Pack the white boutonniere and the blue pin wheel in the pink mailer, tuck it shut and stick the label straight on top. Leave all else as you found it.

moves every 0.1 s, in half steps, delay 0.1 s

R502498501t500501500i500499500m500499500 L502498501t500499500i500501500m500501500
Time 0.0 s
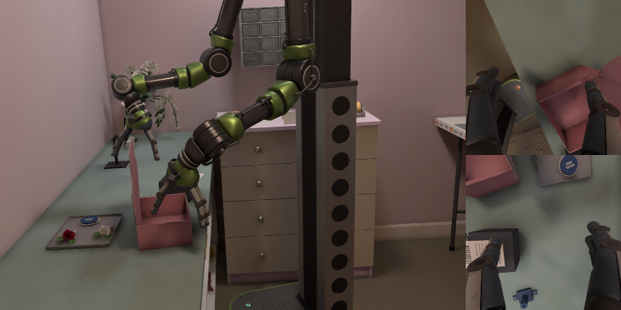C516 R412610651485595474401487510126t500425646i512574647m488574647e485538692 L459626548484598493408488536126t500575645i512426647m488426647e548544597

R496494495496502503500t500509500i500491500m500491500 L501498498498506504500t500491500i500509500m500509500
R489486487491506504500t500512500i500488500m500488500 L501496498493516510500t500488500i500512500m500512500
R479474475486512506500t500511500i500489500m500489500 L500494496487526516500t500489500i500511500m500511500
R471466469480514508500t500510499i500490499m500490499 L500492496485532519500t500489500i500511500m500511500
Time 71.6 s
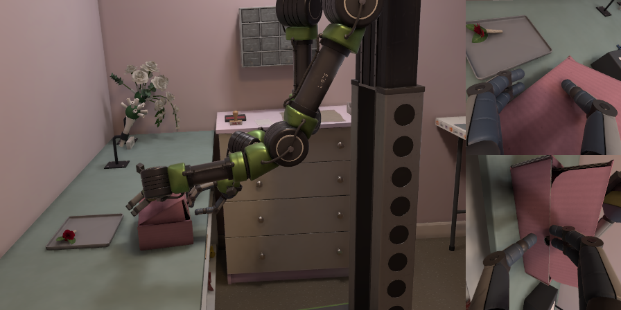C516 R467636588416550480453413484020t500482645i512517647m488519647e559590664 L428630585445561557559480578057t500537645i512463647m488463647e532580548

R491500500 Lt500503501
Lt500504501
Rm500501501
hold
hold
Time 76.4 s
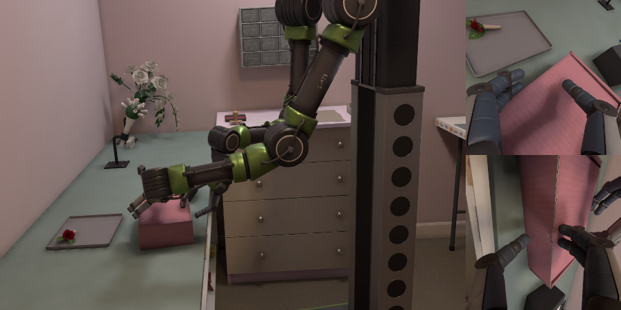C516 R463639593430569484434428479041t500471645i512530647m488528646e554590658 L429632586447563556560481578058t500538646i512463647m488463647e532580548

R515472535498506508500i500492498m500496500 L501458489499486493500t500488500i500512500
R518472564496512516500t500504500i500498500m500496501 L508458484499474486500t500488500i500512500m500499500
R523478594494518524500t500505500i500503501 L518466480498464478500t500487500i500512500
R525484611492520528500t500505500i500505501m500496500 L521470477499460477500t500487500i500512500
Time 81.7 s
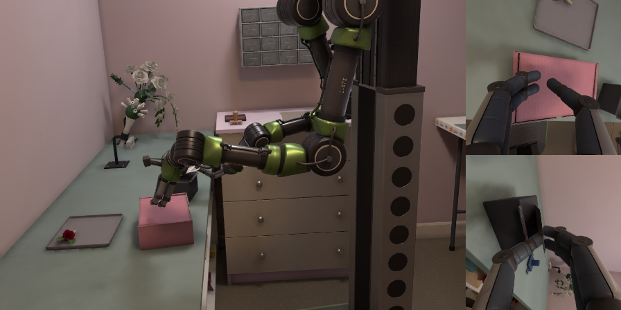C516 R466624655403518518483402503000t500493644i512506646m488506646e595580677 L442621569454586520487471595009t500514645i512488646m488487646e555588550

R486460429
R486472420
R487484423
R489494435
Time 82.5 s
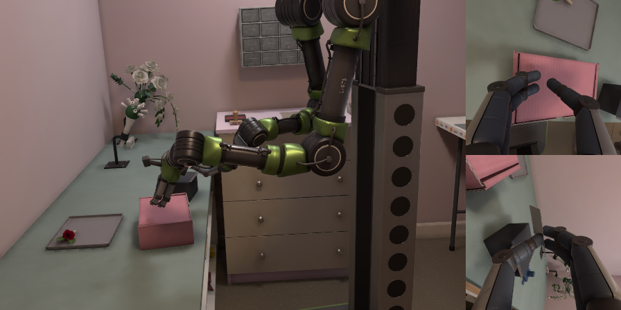C516 R462617637403517518483402503000t500493644i512506646m488506646e581584680 L442621569454586520487471595009t500514645i512488646m488487646e556588550

hold
R497500480500496500500
R491502457500490500500
R486502424500484500500
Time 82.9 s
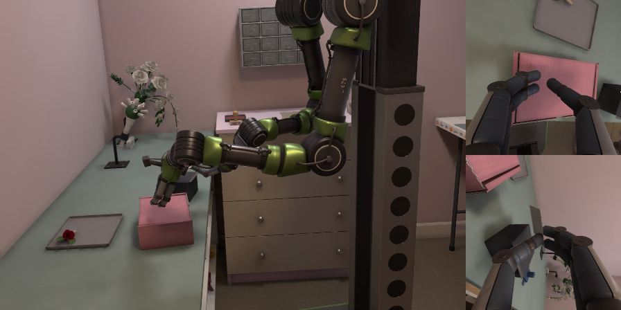C516 R462617634403517516483402503000t500493644i512506646m488506646e580585680 L442621569454586520487471595009t500514645i512488646m488487646e556588550

R482504402500478500500
R481504388501476498500
R477504381501474498500
R476504379500474500500
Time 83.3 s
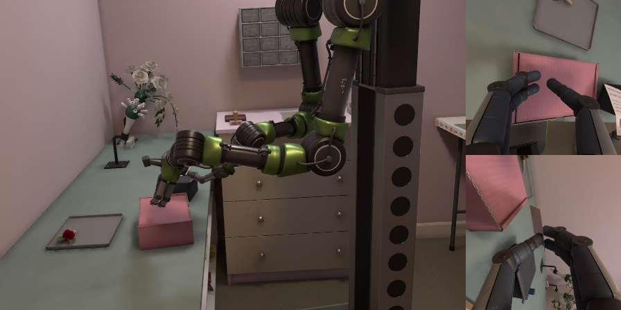C516 R458618617402518504482402500000t500493644i512506646m488506646e571588675 L442621569454586520487471595009t500514645i512488646m488487646e556588550

R476506379498472499500
R480506385498474499500
R480504397499476497500
R485502417500480500500
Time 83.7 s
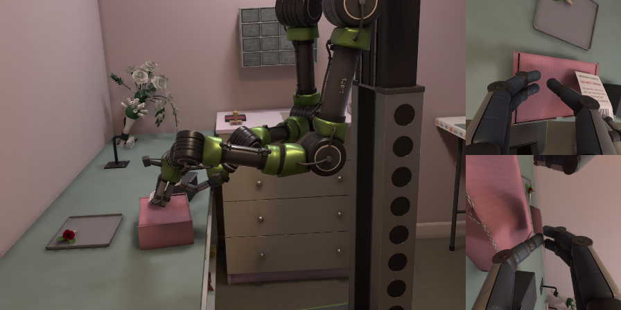C516 R454619597402518490482402498000t500493644i512506646m488506646e562589668 L442621569454586520487471595009t500514645i512488646m488487646e556588550

R488502442500486500500
R495508468501492498500
R500518487500496496500
R503524495502498488500
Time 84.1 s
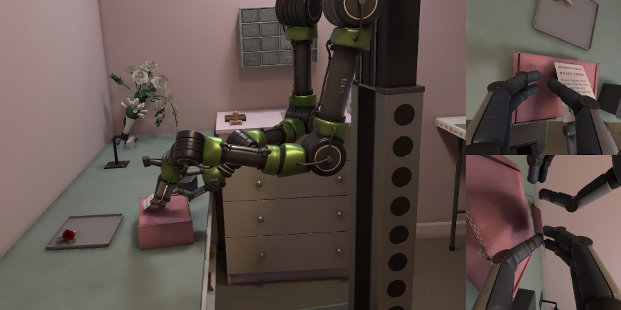C516 R453621589403519484481402497000t500493644i512506646m488506646e559590664 L442621569454586520487471595009t500514645i512488646m488487646e556588550

R504528500502498479500 L501498503499498497500
R504526502505500469500 L498498508497494489500
R505522503506500463500 L496498516496490478500
R504518502506500458500 L493500526495486468500
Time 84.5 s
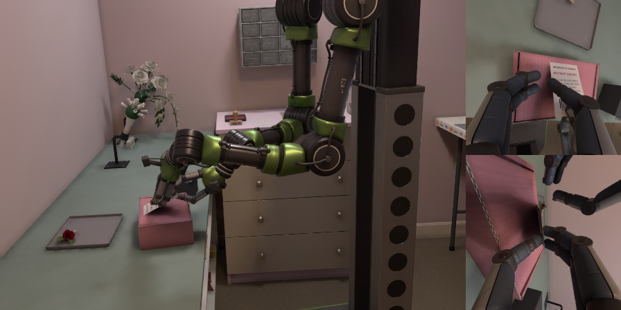C516 R453626589407533484467406494000t500493644i512506646m488506646e557590661 L442621570458589518483473595009t500514645i512488646m488487646e554588550

R504516500508500455500 L490500531495484463500
R502514501508500455500 L491506543493484467500
R502514501507500456500 L491512552494486474500
R500510500507500461500 L493522555495492484500
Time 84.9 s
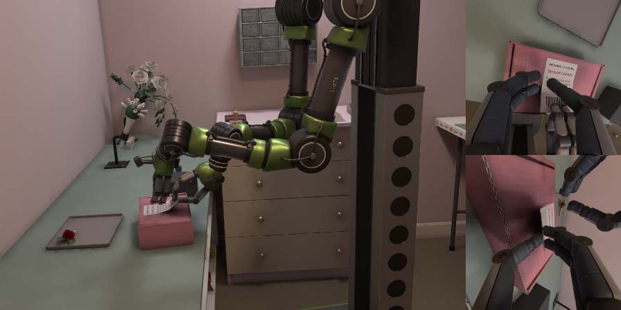C516 R454629589419556486444417490000t500493644i512506646m488506646e551589656 L440622576474596512470481593009t500514645i512488646m488487646e546585552

R502508501506500467500 L497528553498496492500
R502504501502500479500 L498534542
R502502501501500489500 L501536528
L501534514
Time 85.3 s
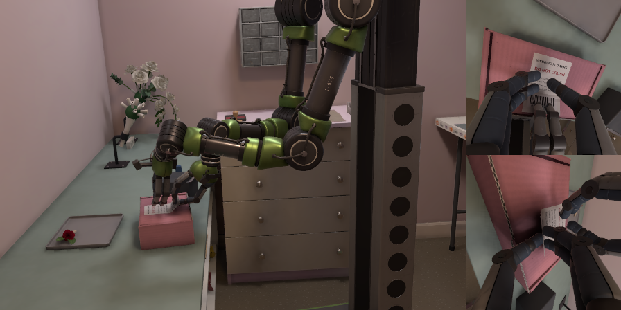C516 R454631589428568487433427489000t500493644i512506646m488506646e547589652 L440628583478597510468483593009t500514645i512488646m488487646e544585555

R502500501i500490495m500491496 L503530504
hold
hold
Lm500499501
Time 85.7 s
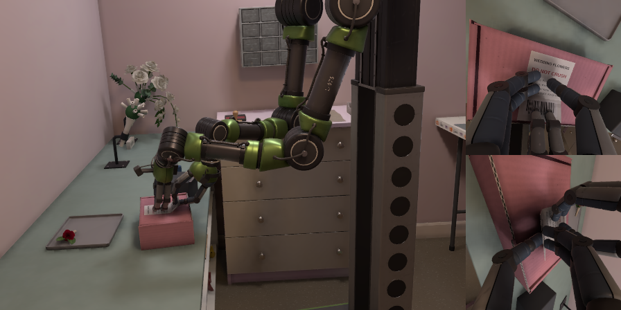C516 R454631589428568487433427489000t500493644i512506646m488506646e546589652 L440631584478597510468483593009t500514645i512488646m488488646e544585555

hold
L502502501
Lm500498502
R500498500500500504500t500505498i500495498m500495499 L502504501
R500496500498500512500t500501500i500499500m500499500 L502506501m500497502
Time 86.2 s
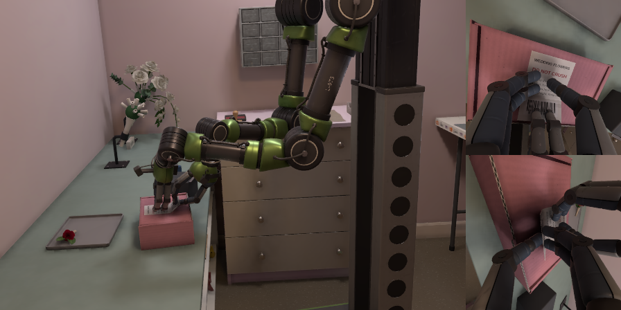C516 R454631589428568488433427489000t500493644i512506646m488506646e546589652 L440631584478597510468483593009t500514645i512488646m488488646e544585555

R500494500497500519500t500498500i500502500m500501500 L502508501
R498492499495500522500t500497500i500503500m500503500
R498492499496500525500t500496500i500504500m500504500 Lm500496502
R500490500496500525500t500492500i500509500m500509500
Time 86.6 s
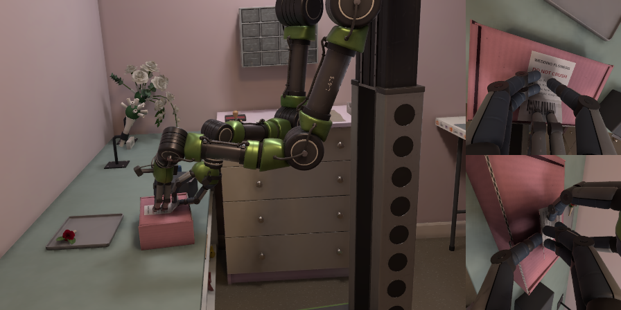C516 R453630589420559486442419490002t500490645i512509646m488509647e550589654 L440631584478597510468483593009t500514645i512488646m488489646e544585555

R500490500496500525500t500482500i500515500m500515500
R502492501496500525500t500481500 Lm500495503
R502492501496500525500t500484499m500509500
R502492501496500525500t500490499 Lm500494503
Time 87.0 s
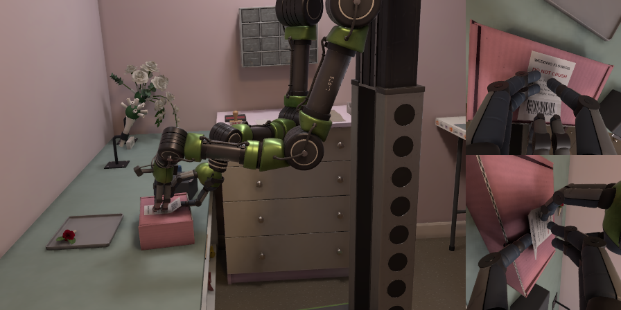C516 R453628589413546485454411492033t500473645i512522646m488522647e554590658 L440631584478597510468483593009t500514645i512488646m488488646e544585555

R504494502496500525500t500493500
R504498502495500527500t500496501 Lm500494503
R506498501495500522500t500498501
R506500501t500499501 Lm500493503
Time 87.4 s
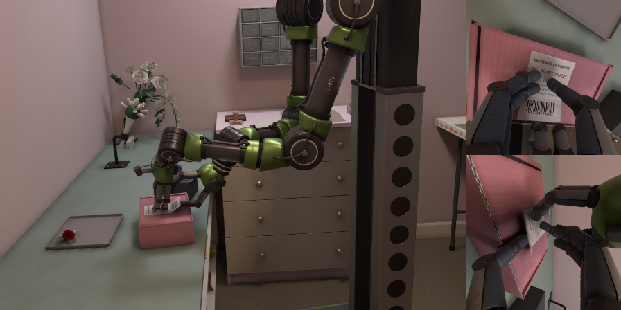C516 R453626589407534484467406495038t500469645i512524647m488524647e557590661 L440631584478597510468483593009t500514645i512488646m488488646e543585555

R510500503t500500501
R514500503t500502501
R516500504t500503500
Rt500503500 Lm500493503
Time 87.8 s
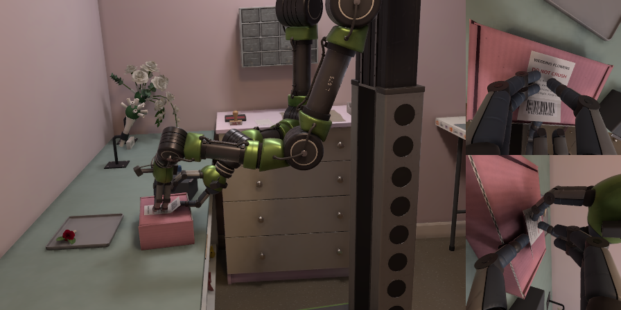C516 R454626589406531484469405495038t500469646i512524647m488524647e558590662 L440631584478597510468483593009t500514645i512488646m488488646e544585555

Rt500505499 Lm500492504
Rt500505499
Rt500506498
Rt500507498 Lm500491504
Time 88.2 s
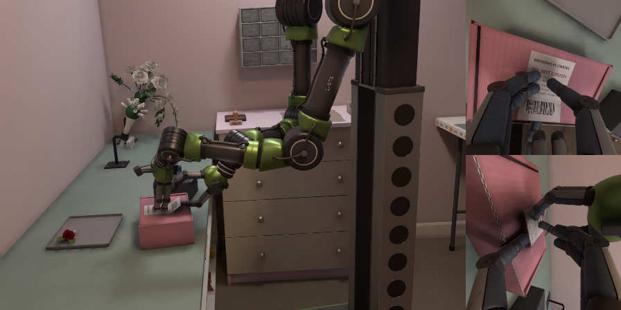C516 R455626589406531484470405495037t500470647i512524647m488524647e558590663 L440631584478597510468483593009t500514645i512488646m488488646e544585555

Rt500507498
R510498503t500507498 L502510501
R514500503t500507498 L502512501
R519500503t500507498
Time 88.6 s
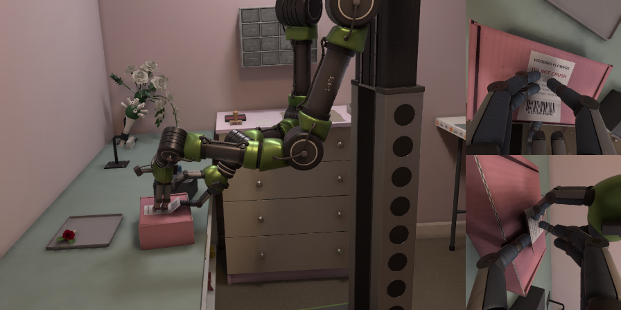C516 R455626589406531484470405495035t500472646i512524647m488524647e559590663 L440631584478597510468483593009t500514645i512488646m488488646e544585555

R520498504t500508498 Lm500490504
R523496503
R525496504t500509497
Rt500509497
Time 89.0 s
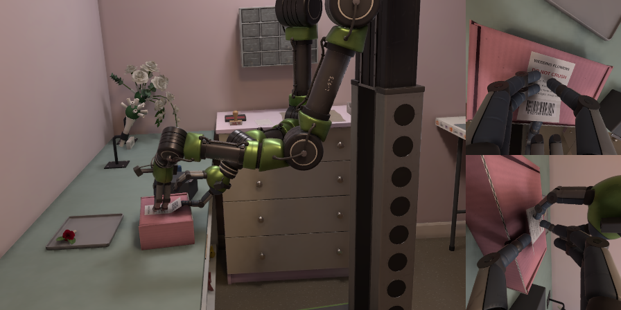C516 R458626590406531484470405495030t500477645i512524647m488524647e560590665 L440631584478597510468483593009t500514645i512488646m488488646e544585555

R510498503t500499500 Lm500489504
Rt500496501
Rt500495502
Lm500489504
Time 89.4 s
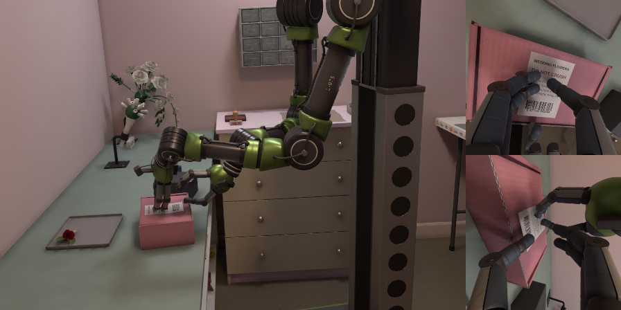C516 R459626590406531484469405495031t500476645i512524647m488524647e560590665 L440631584478597510468483593009t500514645i512488646m488488646e543585555

R502500501 Lm500488505
R496498498502500496500 L502504501
R487494495502502488500 L504490502500502500500
R474492493505504478500 L495480504
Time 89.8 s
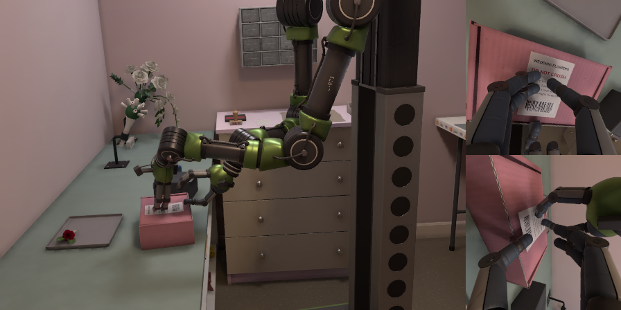C516 R459626590407533485467406495032t500475646i512524647m488524647e560590664 L440631584478597510468483593010t500514645i512488646m488487647e543585555

R466494491505504469500 L483476507
R466502491505502464500 L469480511
R467510494505500464500 L463494514m500505498
R475518496505500469500 L467512514m500509496
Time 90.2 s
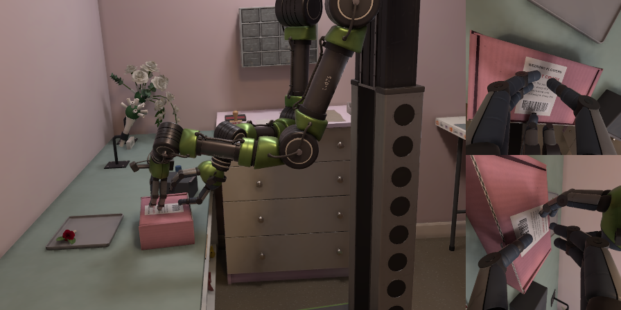C516 R453626589414550487450414493032t500475646i512524647m488524647e552589656 L436628586478597510468483593014t500514645i512488646m488478650e539583555

R485524499502500479500 L479524509m500509496
R494524499502500488500 L491524504
Rt500499500
Rt500496501 L502508501
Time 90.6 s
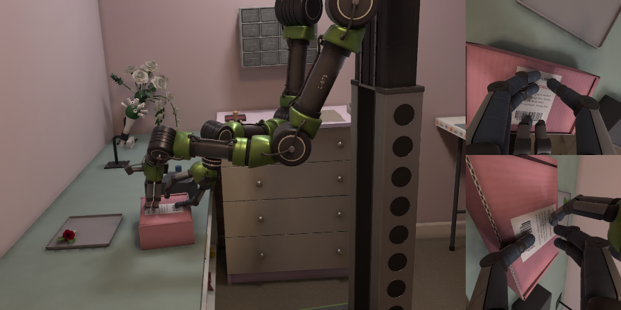C516 R451629588420559488442419491027t500480644i512524647m488524647e548589653 L433631587478597510468483593009t500514645i512488646m488487646e536582556

Rt500493501 Lm500500501
Rt500492502
Rt500490502
R500502500t500489503 L502504501m500499502
R500490500501500498500t500488503 L502486501m500498502
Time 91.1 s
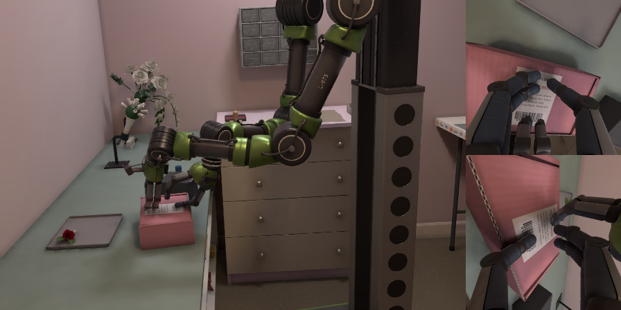C516 R451630588420559488442419491027t500480644i512524647m488524647e548589653 L433631587478597510468483593009t500514645i512488646m488488645e536582556

R501474498500500496500t500488503 L503466499
R509460505499502493500t500488503 L507444490
R518450514495504493500t500487501i500504500m500504500 L514430478501502503500t500504500i500495501m500495500
R529450527489508494500t500492499i500509500m500509500 L531428462502504510500t500513500i500487500m500488499
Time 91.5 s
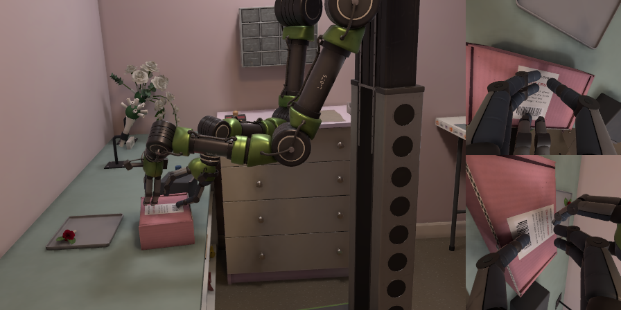C516 R452625589422562488439421492040t500467647i512524647m488524647e547589652 L433624585478597511469483593011t500515645i512487646m488486647e537582555

R538456539487512495500t500498499m500509500 L547434450501510519500t500520500i500480500m500481499
R546462550481516497500 L561448442498514529500t500516500
R551466557479518498500 L569460439496518537500
R556474564474520498500 L570474440494518540500i500496500
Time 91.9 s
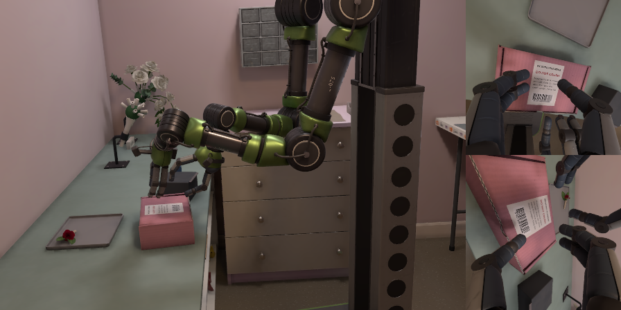C516 R457618595423563488437423502051t500465646i512532647m488532647e551589656 L440615578468594512476479595046t500532646i512469646m488470646e544585553

R560480566474522498500t500501499 L570482445491516543500
R554486560476520498500 L568488448486516543500
R545492551480516499500 L567494452485514542500
R529496531 L560498455482512538500
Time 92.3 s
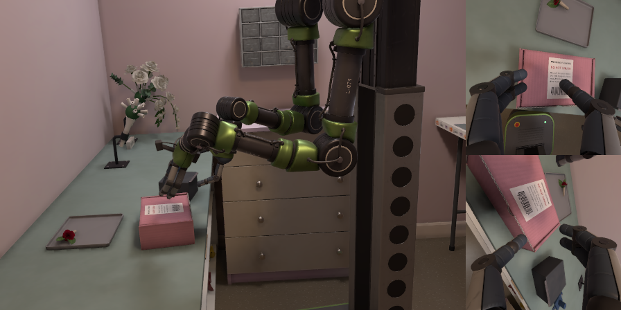C516 R467615606423562488437425522050t500466645i512533647m488533647e565589668 L452612568445583511492481598049t500534646i512467646m488467646e568589552

L553502460483508532500
R504500505497502501500 L535500473487506520500
R502500501 L519500485
hold
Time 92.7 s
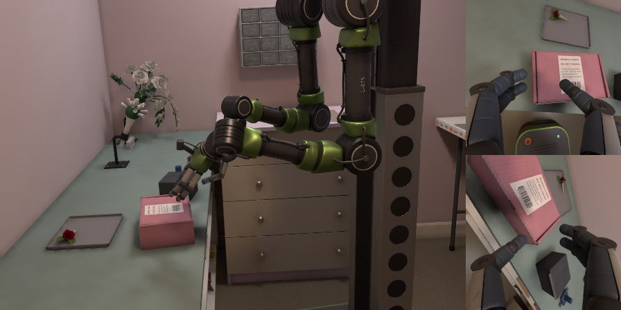C516 R469615608422562488437426525050t500466645i512533647m488533647e568589670 L458612562434575508498488599049t500534646i512467646m488467646e579590553

L503500499499500502500
hold
hold
hold
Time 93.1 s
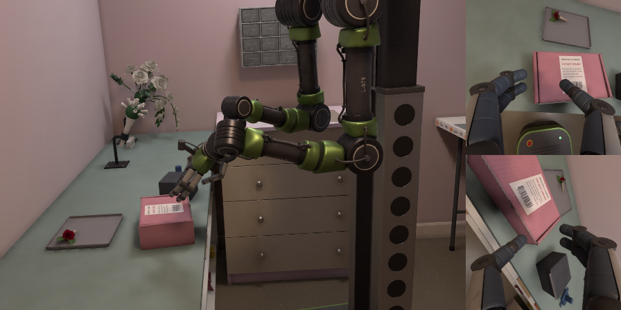C516 R469615608422562488437426526050t500466645i512533647m488533647e568589670 L459612562433574507499489599049t500534646i512467646m488467646e580590553

hold
hold
hold
hold
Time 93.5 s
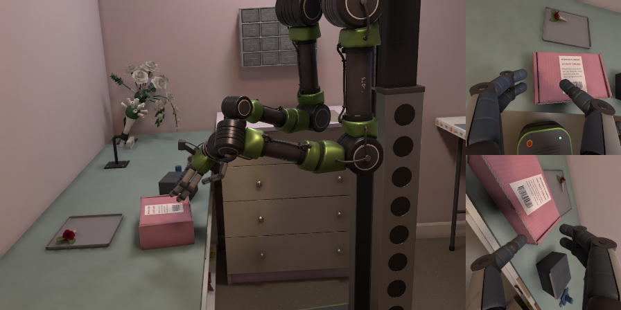C516 R469615608422562488437426525050t500466645i512533647m488533647e568589670 L459612562433574507498489599049t500534646i512467646m488467646e580590553

hold
hold
hold
hold
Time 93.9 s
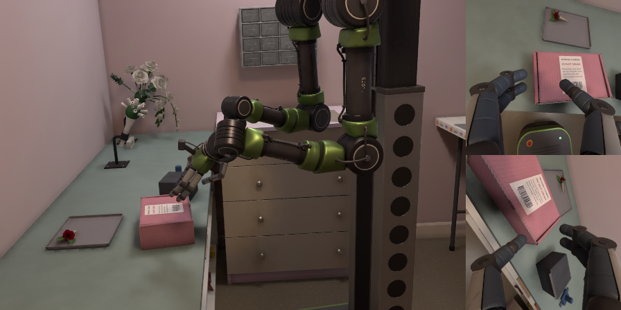C516 R469615608422562488438426525050t500466645i512533647m488533647e568589670 L459612562433574507498489599049t500534646i512467646m488467646e580590553

done
